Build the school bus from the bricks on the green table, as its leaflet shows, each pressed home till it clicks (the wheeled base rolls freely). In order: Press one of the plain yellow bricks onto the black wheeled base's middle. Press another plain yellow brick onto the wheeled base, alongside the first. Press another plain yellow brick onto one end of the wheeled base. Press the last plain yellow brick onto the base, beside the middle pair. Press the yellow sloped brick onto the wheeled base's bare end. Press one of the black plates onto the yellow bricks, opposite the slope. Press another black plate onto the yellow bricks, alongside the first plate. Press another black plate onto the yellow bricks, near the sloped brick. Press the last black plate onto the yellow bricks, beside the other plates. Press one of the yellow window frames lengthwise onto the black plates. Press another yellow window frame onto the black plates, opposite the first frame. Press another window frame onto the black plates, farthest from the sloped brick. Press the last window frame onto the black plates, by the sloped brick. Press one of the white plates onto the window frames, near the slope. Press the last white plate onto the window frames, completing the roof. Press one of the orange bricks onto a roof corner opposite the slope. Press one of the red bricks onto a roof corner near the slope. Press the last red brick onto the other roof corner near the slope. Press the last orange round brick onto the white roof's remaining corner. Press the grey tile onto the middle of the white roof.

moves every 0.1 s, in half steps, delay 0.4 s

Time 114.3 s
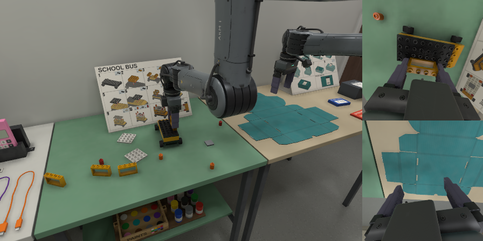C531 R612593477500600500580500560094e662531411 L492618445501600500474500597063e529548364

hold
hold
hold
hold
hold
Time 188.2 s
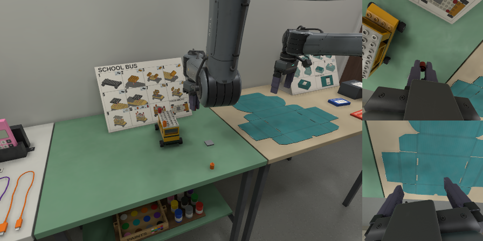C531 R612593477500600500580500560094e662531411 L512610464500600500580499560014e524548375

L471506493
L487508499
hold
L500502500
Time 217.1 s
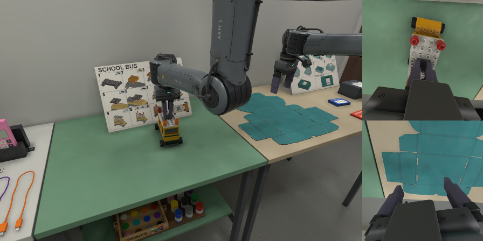C531 R612593477500600500580500560094e662531411 L487610445500600500596500527014e527548369

Le503498487
L500500500
L501484498e506498490
L499466498e511498493
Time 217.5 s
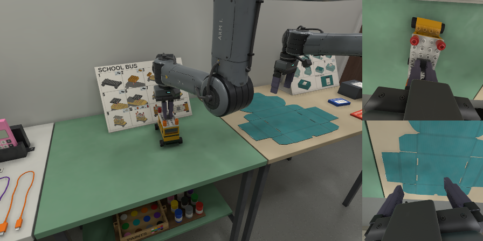C531 R612593477500600500580500560094e662531411 L487610445500600500596500527014e528549367

L498456484e518498491
L493456465e528498482
L491466432e543494466
L486478407e557488456
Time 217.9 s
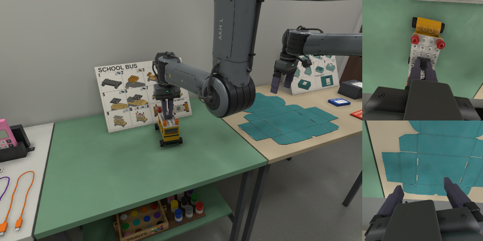C531 R612593477500600500580500560094e662531411 L487607444500600500596500527014e528548365

L489490426e538488463
L494496470500500500500e504494474
Le482500480
Le477500481
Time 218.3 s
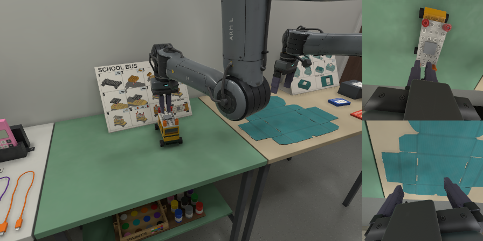C531 R612593477500600500580500560094e662531411 L485598433500600500596500527014e535548361

Le477500483
L499502496500500500540e479500485
L494496462500500500540
L488490414500500500540
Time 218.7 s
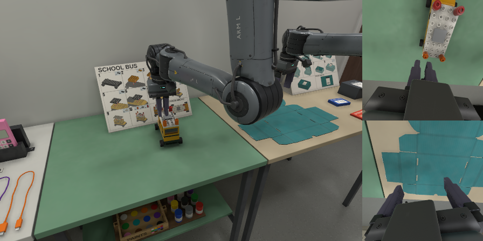C531 R612593477500600500580500560094e662531411 L484597427500600500596500527014e538546354

L485488394500500500540
L484488399500500500540
L486490423498500501540
L492494446498500501540
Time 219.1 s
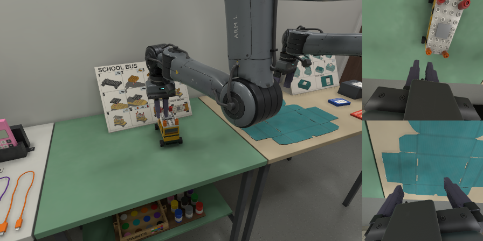C531 R611593477500600500580500560094e662531411 L483597421500600500596500527025e536545350

L494498470
hold
hold
hold
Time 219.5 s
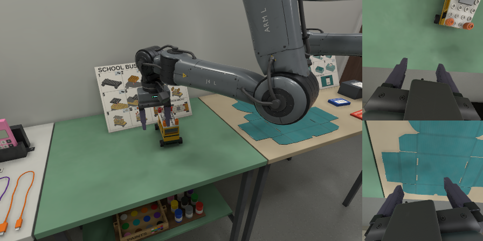C531 R612593477500600500580500560094e662531411 L480594401500600500596500527075e551541347

hold
L500500500
hold
hold
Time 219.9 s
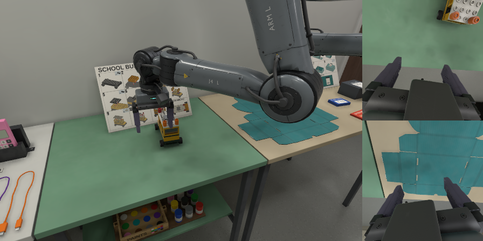C531 R612593477500600500580500560094e662531411 L479594399500600500596500527094e554540347

hold
hold
hold
hold
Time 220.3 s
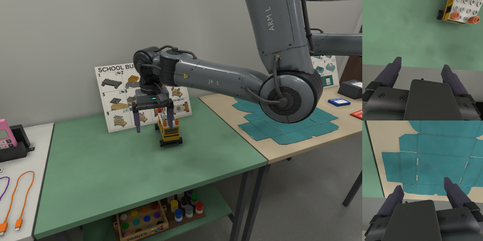C531 R612593477500600500580500560094e662531411 L479594399500600500596500527094e554540347

hold
hold
hold
hold
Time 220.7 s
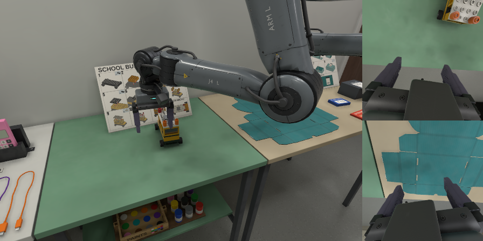C531 R612593477500600500580500560094e662531411 L479594399500600500596500527094e554540347

done
